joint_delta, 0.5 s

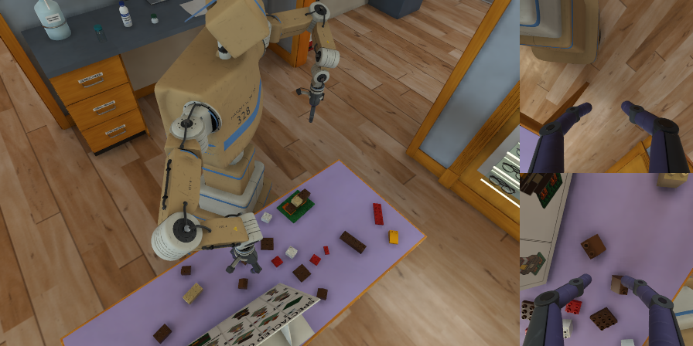R joints 91 74 -125 122 -59 -18 -30, 238 -421 773, 0 0 -100, -95 30 0, 43, tips 0 -30 146, 0 30 147. L joints 86 59 -107 125 -73 -15 71, 279 343 808, 0 0 -100, -13 99 0, 43, tips 0 31 146, 0 -29 147. Torso joints 485. Base. Camera 401 -802 1861, -18 57 -80, 94 33 2

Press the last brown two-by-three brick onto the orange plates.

R500497500497500502501500t500499499i500500499 L500499500497501501498501t500500500i500500500 B488509463
